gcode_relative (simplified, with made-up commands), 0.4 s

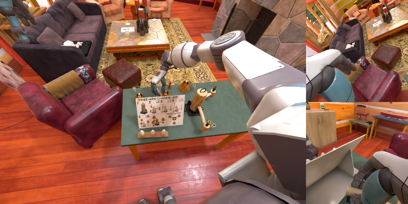R 659 -330 803, -41 0 -91, -2 100 0, 14, tips 22 40 152, 33 74 154, 10 76 154. L 688 167 1336, 0 0 -100, -100 0 0, 119, tips 22 14 152, 30 -130 154, 6 -130 154. Base. Camera 130 -30 1511, 54 -25 -81, -42 -91 0

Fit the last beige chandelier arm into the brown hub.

T1 G91 G1 X-36.2 Y-68.2 Z29.6 A0.3 B-0.2 C16.1 S0.6
